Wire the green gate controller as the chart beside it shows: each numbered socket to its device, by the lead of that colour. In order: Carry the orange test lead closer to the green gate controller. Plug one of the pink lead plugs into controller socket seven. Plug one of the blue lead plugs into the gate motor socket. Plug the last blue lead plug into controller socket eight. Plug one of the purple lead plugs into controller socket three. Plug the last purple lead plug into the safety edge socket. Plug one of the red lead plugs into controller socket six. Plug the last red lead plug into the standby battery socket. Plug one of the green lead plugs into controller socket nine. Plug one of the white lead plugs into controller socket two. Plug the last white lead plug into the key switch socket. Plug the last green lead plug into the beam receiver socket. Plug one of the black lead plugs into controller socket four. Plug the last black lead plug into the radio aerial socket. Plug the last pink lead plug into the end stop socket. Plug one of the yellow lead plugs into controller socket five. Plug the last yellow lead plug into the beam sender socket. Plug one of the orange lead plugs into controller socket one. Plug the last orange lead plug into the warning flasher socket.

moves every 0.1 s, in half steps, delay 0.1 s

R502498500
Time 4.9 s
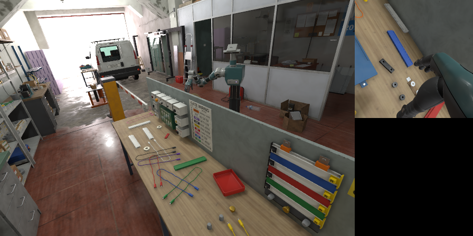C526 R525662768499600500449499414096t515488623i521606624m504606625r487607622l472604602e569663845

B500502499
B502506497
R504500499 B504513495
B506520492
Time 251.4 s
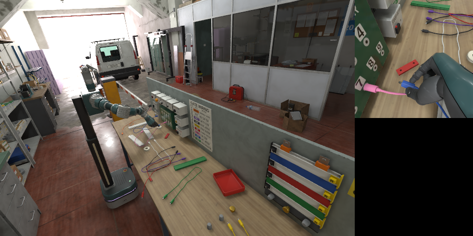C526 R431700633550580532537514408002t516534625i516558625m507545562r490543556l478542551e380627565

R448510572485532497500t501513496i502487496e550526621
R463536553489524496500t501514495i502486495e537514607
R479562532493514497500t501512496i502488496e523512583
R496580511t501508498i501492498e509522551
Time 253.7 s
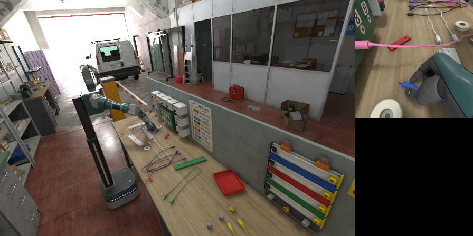C526 R425722646558581513517504402004t515533625i516560626m506544564r490542557l478542552e391640598

Rt500495500i499506500m500500501r500499501l500499501
Rt500492500i499509500m500501503r500499502l500498503
Rt500494500i500507500m500500504r500498506l500500503
Ri500503499l501499505
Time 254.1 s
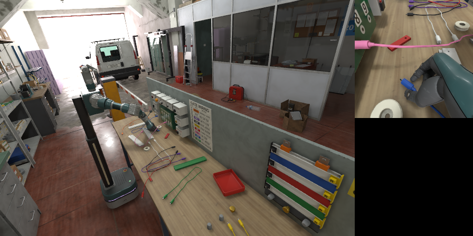C526 R425722646558581513517504402012t515528625i515566626m506544566r490542558l478541553e391640598

Rm500500503r500499504l501500503
Rr500500503
R498496500m500500502l500500502
R496486501m500500502r500500502
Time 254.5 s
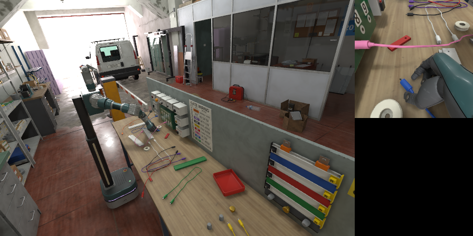C526 R425722646558581513517504402017t515525625i515569625m506545570r490540564l479540557e391640598

R494474499m500500502
R483464497m500500502l500499501
R470462493m500500502
R462462493m500500502
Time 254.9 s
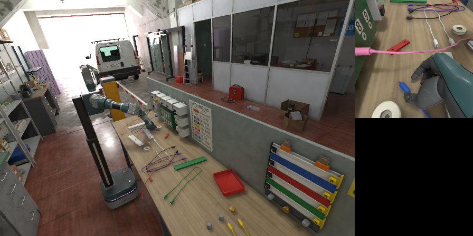C526 R423717645558581513517504402017t515524625i515569625m506544572r490540566l478539559e391638597

R462464493l501500500
R468472493498500500500m500500501e502482489
R477480496e504482497
R486488499e502490500
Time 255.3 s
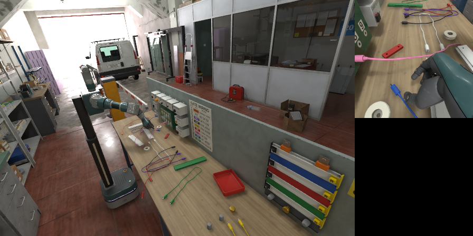C526 R416710644557581513517503402017t515524625i515569625m506544573r490540566l479539559e391635594

Rm500500501e500498500
hold
hold
R503504504500506500500t500503499i500501500
R507508507500516500500t500507498i500496499m500500499r500500499
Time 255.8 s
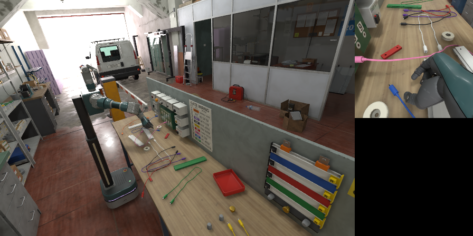C526 R415709643557581512517503402017t515524625i515569625m506544574r490540566l479539559e392634594

R512512512500524500500t500502500i500499501m500499500r499500500e506504535
R515514514500528500500t500502500i500499500m500499500e508498545
R517514513500530498500t500507499i501493499m500500498r500501498l500500498e506504544
R516514511500532498500t500499500i500498500m500501500r500500501l500499500e502512536
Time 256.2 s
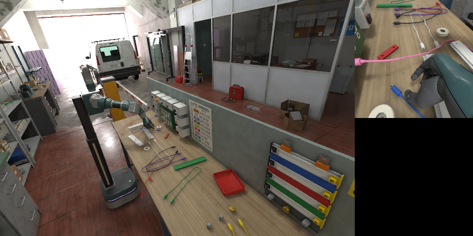C526 R418712645558581504502503400012t515528624i515568625m506543574r490540566l479539559e393635600

R516514511502532500500r500500501l500500501e500516535
R517514513502532500500i499503501l500500501e501508540
R517518513500530500500e500506547
R517522513500528500500e498512545
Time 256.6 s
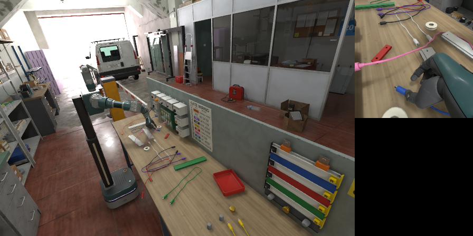C526 R422715647558581491479504402012t515528624i515566626m506544574r490540566l479539560e393637609

R514530508500520500500
R510532500500510500500
R506520499
hold
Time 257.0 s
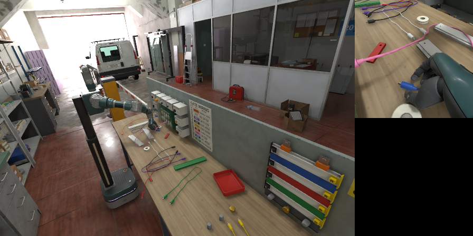C526 R426721648556581482465503407013t515527624i515567626m506544574r490540566l478539560e392640616

hold
R496498501
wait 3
R498500500
R498502500
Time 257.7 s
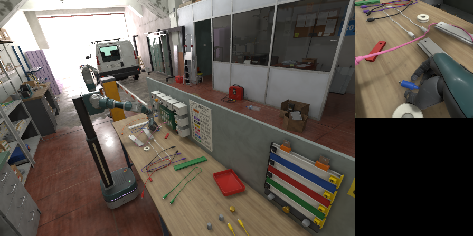C526 R426722648556581482465504406013t515527624i515567626m506544574r490540566l478539560e392641616

hold
R496502501
hold
R496504501
hold
R498502500t500505500i500495500
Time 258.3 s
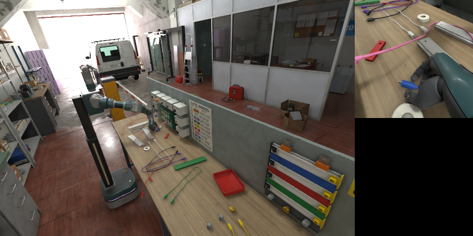C526 R426723648556581482465503407012t515527624i515566626m506544574r490540566l478539560e392641617

hold
Ri500494500
R498500502t500504500i500493499
Ri501493499
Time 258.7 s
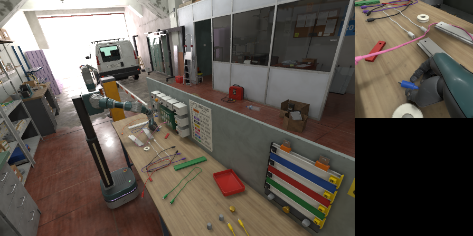C526 R426723648556581482465503407006t515532624i516562626m506544574r490540566l478539560e392641617

Rt500504500i501494500
Rt500503499i500496499
Rt501507497i501493497m500500498r500500498l501500498
R498502500t501511496i502489495m500500497r500500497
